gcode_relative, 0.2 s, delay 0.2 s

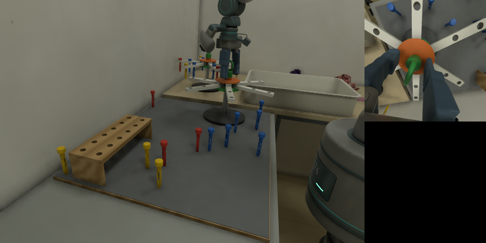R 478 -287 202, -1 1 -100, 62 79 0, 56. Base. Camera 485 648 409, 15 -90 -41, -98 -18 3

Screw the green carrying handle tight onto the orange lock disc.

G91 G1 X-10.9 Y-0.8 Z0.5 A-0.1 B-0.1 C24.4 S56.4
